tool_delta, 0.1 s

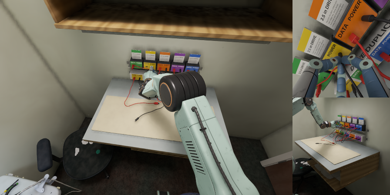R 42 533 707, 16 14 98, -1 99 -14, 1, tips 0 -7 145, 8 4 145, -8 5 145. Base. Head 8 50. Camera 1555, 0 76 65, 100 0 0

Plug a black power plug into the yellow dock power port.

R500499508500500500506t500514492i479488485m519488487 B500500500
